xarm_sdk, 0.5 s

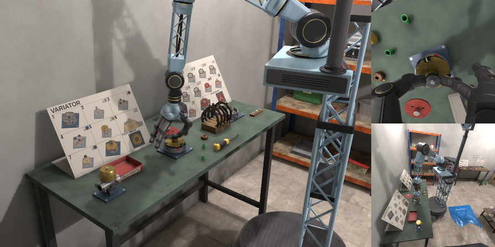R 552 219 69, 0 0 -100, 61 80 0, 26, tips 0 -26 157, 30 99 174, 0 23 160, -30 100 175. Camera -128 1570 832, 38 -82 -42, -91 -42 0
arm.set_servo_cartesian([552.5, 219.1, 69.5, 179.8, 0.0, 142.7])
arm.set_gripper_position(145)
arm.move_thumb(0.0, -26.3, 157.4)
arm.move_index(30.3, 99.5, 174.1)
arm.move_middle(0.0, 22.9, 159.6)
arm.move_ring(-30.3, 99.7, 174.6)

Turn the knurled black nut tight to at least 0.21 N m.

arm.set_servo_cartesian([553.2, 216.8, 69.3, 179.8, 0.1, 80.6])
arm.set_gripper_position(62)
arm.move_thumb(0.0, -21.1, 155.1)
arm.move_index(30.3, 94.6, 176.6)
arm.move_middle(0.0, 14.6, 156.0)
arm.move_ring(-30.3, 95.0, 176.5)
